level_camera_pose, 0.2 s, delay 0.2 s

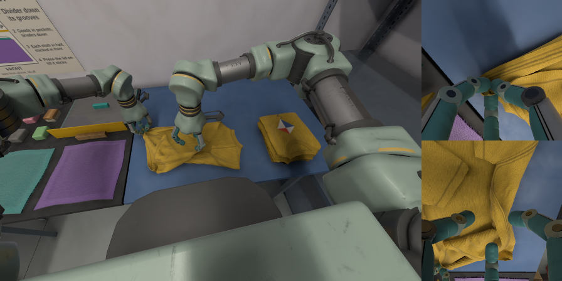R -67 449 315, -7 100 -1, -35 -4 -94, 47, tips 0 -32 146, 27 16 146, -27 15 146. L -293 524 430, 0 100 0, 99 0 17, 2, tips 0 7 147, 9 -5 148, -9 -6 146. Base. Head -12 54. Camera 550, 0 82 58, 100 0 0
R483612329493600499465496406047t500500500i500500500m500500500 L427631357500600500599500517002t500500500i500500500m500500500 B500500500 E500500

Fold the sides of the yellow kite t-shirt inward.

R465613321497600500465499406049t500499501i502501500m498501500 L427631357500600500599500517034t500474481i466519470m531519472 E499500
